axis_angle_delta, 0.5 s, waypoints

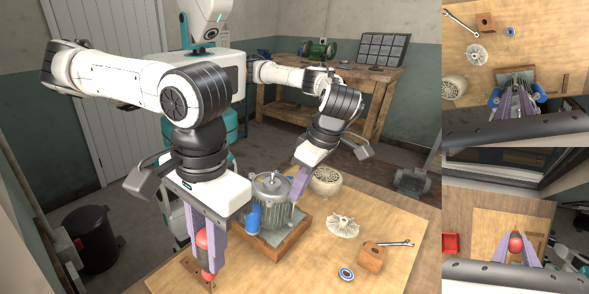R 583 -299 260, 0 0 -100, -98 -18 0, 29. L 510 9 185, -21 -4 -98, 21 -98 0, 18. Base. Camera 808 -420 597, -73 49 -49, 57 82 -2

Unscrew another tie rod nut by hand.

right position: 0.0 0.0 0.0; gripper: 0.0
left position: 0.0 0.0 0.0; rotation: -0.20 -0.04 -0.98 35.9; gripper: 1.2
